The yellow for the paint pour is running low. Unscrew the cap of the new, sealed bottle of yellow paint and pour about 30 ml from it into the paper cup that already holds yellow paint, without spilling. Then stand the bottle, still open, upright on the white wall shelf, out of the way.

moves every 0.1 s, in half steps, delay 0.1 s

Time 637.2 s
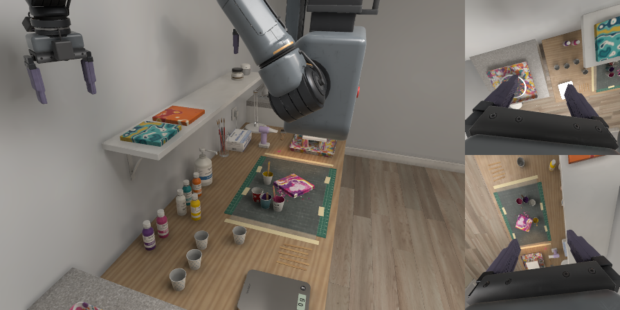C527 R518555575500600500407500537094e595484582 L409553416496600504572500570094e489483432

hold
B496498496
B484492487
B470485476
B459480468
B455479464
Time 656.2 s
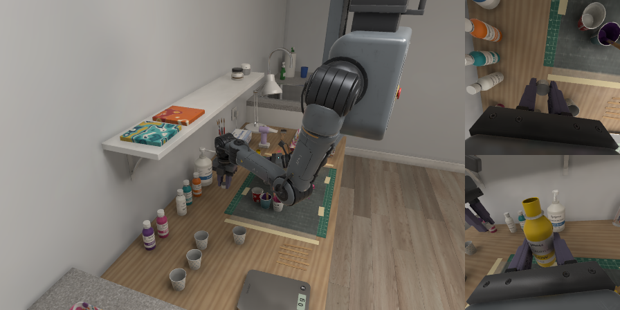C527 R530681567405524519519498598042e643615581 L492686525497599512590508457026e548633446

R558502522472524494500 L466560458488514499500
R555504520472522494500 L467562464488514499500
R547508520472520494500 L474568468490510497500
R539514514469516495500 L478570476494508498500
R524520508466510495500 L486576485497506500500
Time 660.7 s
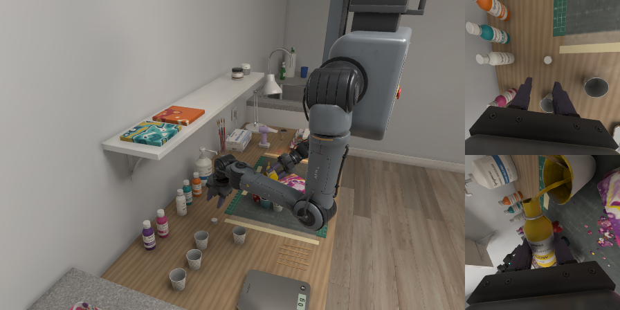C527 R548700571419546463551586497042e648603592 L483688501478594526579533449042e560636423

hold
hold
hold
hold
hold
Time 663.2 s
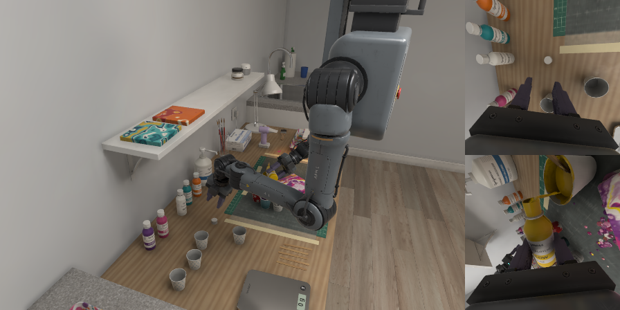C527 R548700571419548465551586501042e648603592 L483688501478594526579533449042e560636423

R500512500530500502500
R500510500530500502500
R500504503532500504500
R500500503530500502500
R499496504530500502500
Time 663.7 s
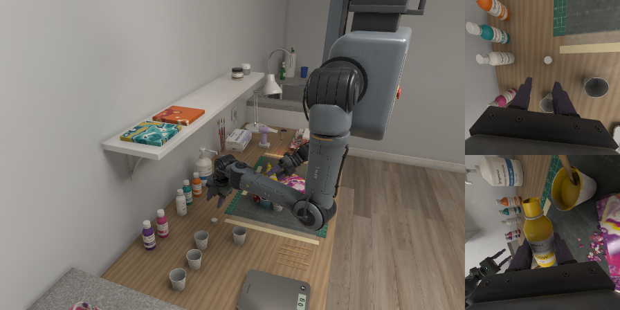C527 R548703571418554480548583526042e650603590 L483688501478594526579533449042e560636423

R498494506532500504500
R501492506529500504500
R500494503516502502500
hold
R499498502502500501500
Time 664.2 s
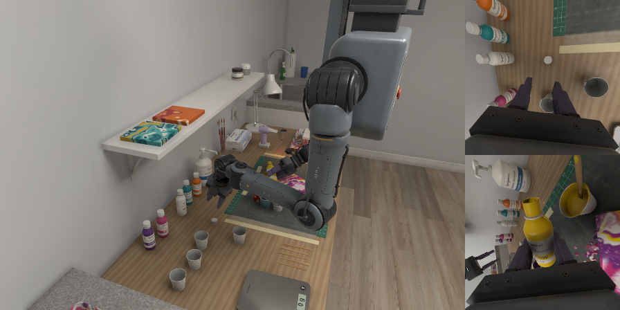C527 R548701573417555493547576544042e652603589 L483688501478594526579533449042e560636423

hold
R500500500
hold
hold
hold
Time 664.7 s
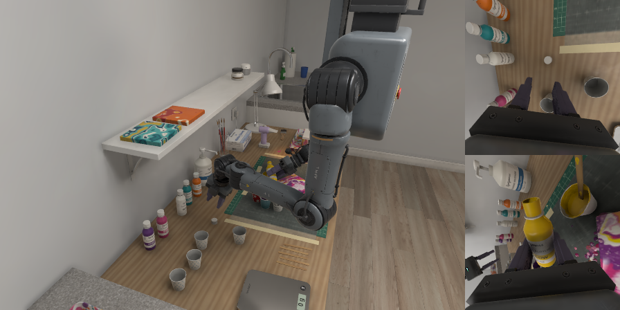C527 R548701573417555493547576545042e652604589 L483688501478594526579533449042e560636423

hold
hold
hold
hold
hold
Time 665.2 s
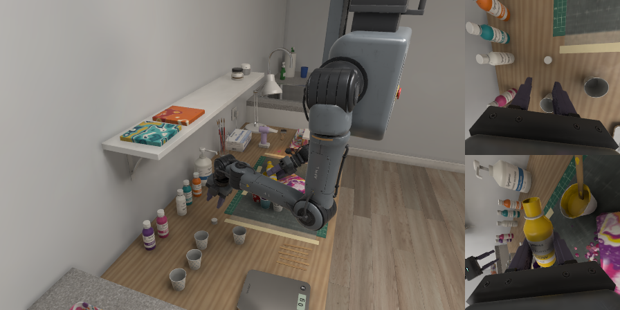C527 R548701573417555493547576544042e652604589 L483688501478594526579533449042e560636423

hold
R499494502509500501500
R500486503519500501500
R500480503529500501500
R499474504539500504500e503498500
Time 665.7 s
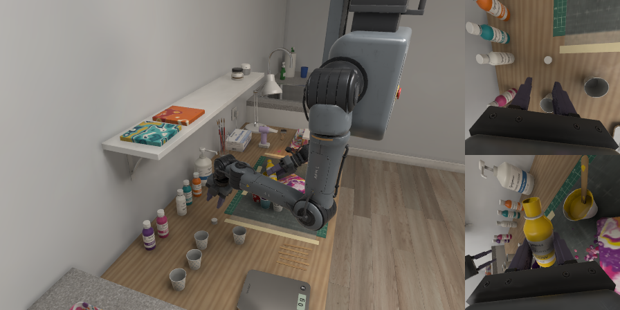C527 R548699573416555499546572552042e652603589 L483688501478594526579533449042e560636423

R500468503542500503500e504500498
R499464502542500503500
R499464502542500503500
R498458503542500506500
R495442511542498506500
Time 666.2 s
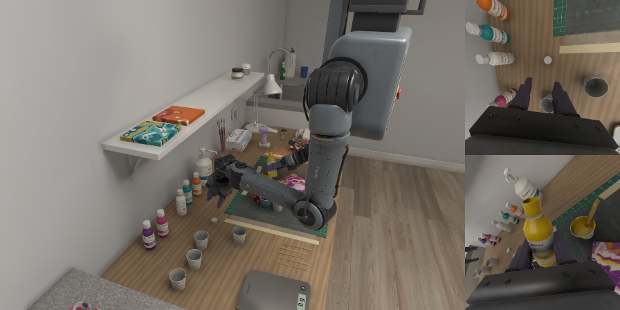C527 R548690574415549519544547576042e654604588 L483688501478594526579533449042e560636423

R489424522541496505500
R483406537538494505500
R478394543535492506500
R477392548529492504500
R476394550524492505500
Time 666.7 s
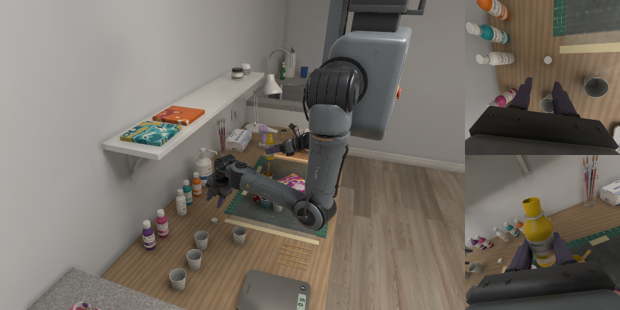C527 R544666582412536530538519590042e656598592 L483688501478594526579533449042e560636423

R476394550521492505500
R476394550518492503500
R477396548513492502500
R477394548510492503500
R479394546509492501500
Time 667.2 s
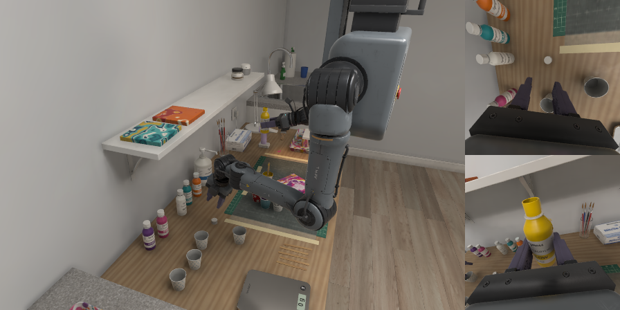C527 R537637596408528529531504595042e657577602 L483688501478594526579533449042e560636423

R480394547506494502500
R480396547503494502500
R479396546502492501500
R473398547500492500500
R465402548500494500500
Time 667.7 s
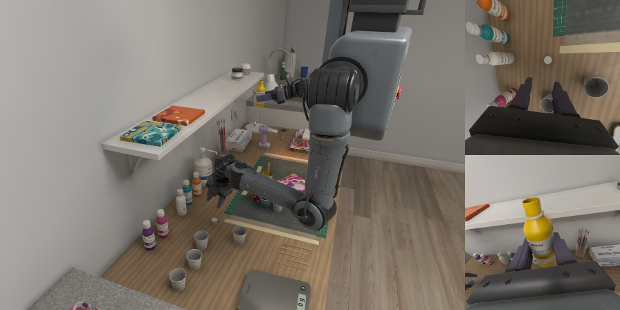C527 R531608609406526523524500597042e658549606 L483688501478594526579533449042e560636423

R446410547500494500500
R430424545500494500500
R412446540
R398470535e437644521
R390488529
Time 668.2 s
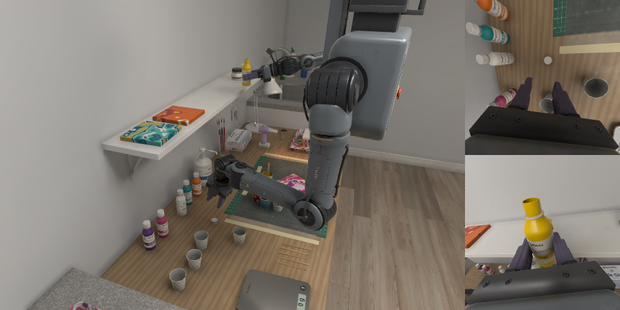C527 R513588621405526519520501598042e655552607 L484688501478594526579533449042e560636423

R386498524
R389516520
R397528516
R430538508
R465540504
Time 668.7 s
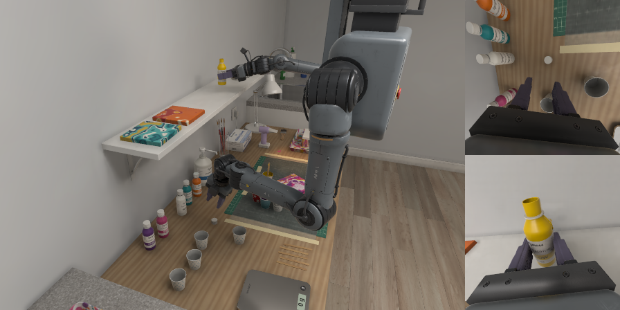C527 R484590627405526519520501598042e627583609 L483688501477594526579533449042e560636423

R490528503
hold
R500502500
hold
hold
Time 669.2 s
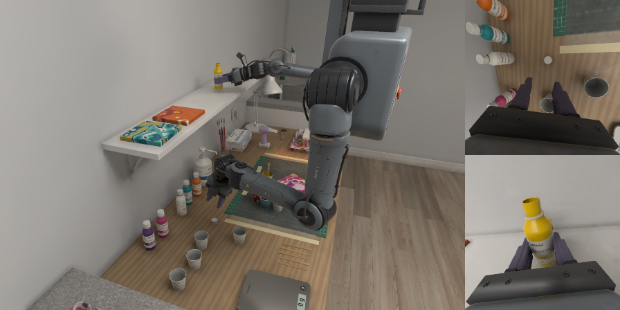C527 R481595627405526519520501598042e622586608 L483688501478594526579533449042e560636423

hold
hold
R500504500
R500508500
R500512500
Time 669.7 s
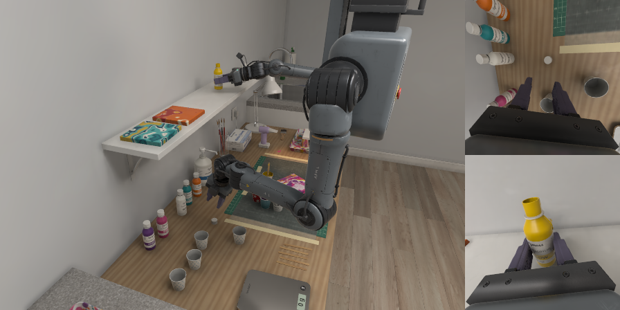C527 R481595627405526519520500598042e622586608 L483688501478594526579533449042e560636423

R500512500
R500512500
R500510500
R500510500
R500510500
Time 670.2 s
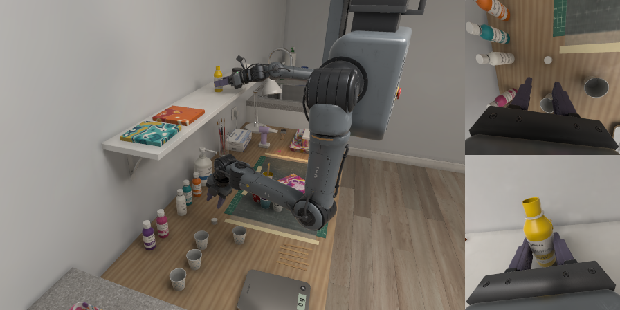C527 R481598627405526519520501598042e623588607 L483688501478594526579533449042e560636423

R500510500
R501514498
R501518498
R501500498
hold
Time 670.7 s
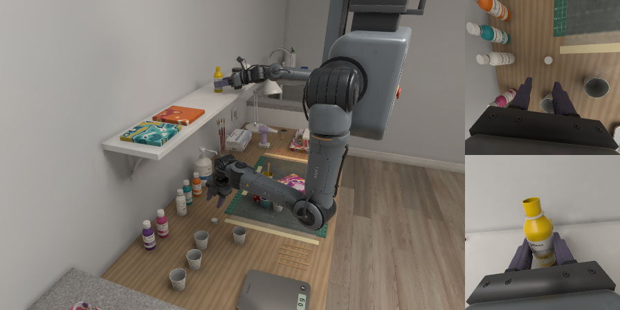C527 R481599627405525519520500598042e623588607 L483688501478594526579533449042e560636423

hold
hold
hold
hold
hold
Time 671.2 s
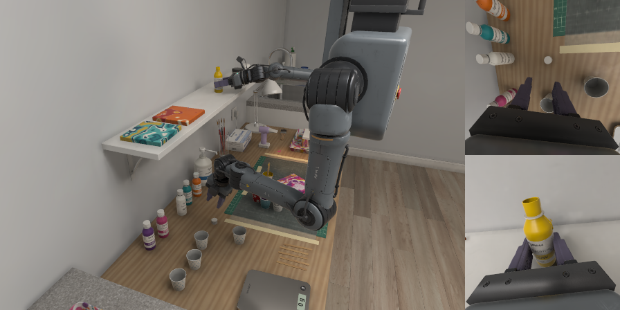C527 R481599627405526519520501598042e623588607 L483688501478594526579533449042e560636423

R500500500500500500524
hold
hold
hold
hold
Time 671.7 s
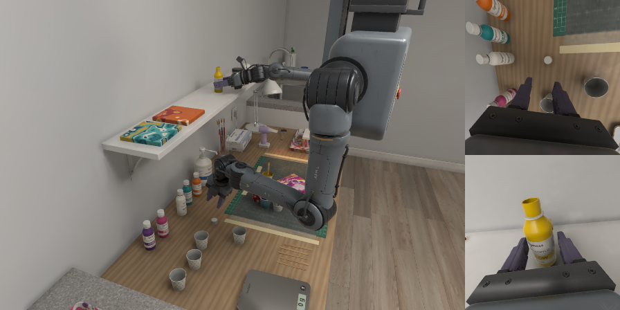C527 R481599627405526519520500598065e623588607 L483688501478594526579533449042e560636423

hold
hold
R515500496
R538496493
R565492488
